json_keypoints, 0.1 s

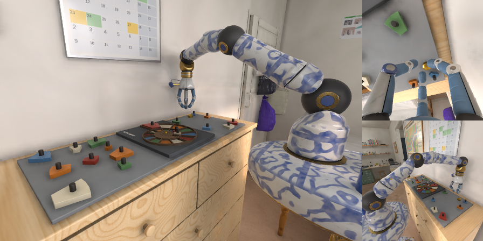R 648 -92 81, -1 0 -100, 62 -78 0, 23, tips 0 -20 147, 17 10 146, -17 9 146. Base. Camera 26 662 266, 63 -73 -27, -75 -66 2
{"arm": {"points": [648.6, -92.4, 200.8, 634.3, -75.2, 80.9, 661.3, -109.3, 80.7], "thumb": [0.0, -20.0, 146.5], "index": [17.2, 9.6, 146.5], "middle": [-17.1, 9.5, 146.2]}, "base": [0.0, 0.0, 0.000]}

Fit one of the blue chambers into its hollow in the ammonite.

{"arm": {"points": [655.8, -149.5, 200.7, 641.7, -132.5, 80.8, 669.6, -166.0, 80.6], "thumb": [0.0, -19.8, 146.5], "index": [17.6, 9.5, 146.4], "middle": [-17.2, 9.4, 146.1]}, "base": [-0.1, 0.1, 0.000]}
